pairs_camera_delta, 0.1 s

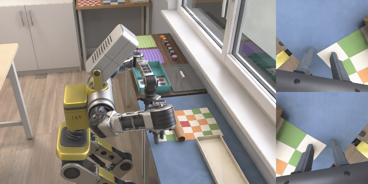R 107 241 1516, 3 83 56, -60 46 -65, 37. L 74 115 1707, 4 84 54, 80 30 -53, 37. Base. Camera 1045, -1 -84 -55

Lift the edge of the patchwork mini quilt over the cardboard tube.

R: position x=-2 y=-1 z=+9 rotation rx=+0.8 ry=+0.0 rz=+0.1 grip=-37 | L: position x=+1 y=+9 z=-6 rotation rx=-0.8 ry=+0.1 rz=-0.1 grip=-36 | base forward=+0 left=+0 turn_left=+0.0
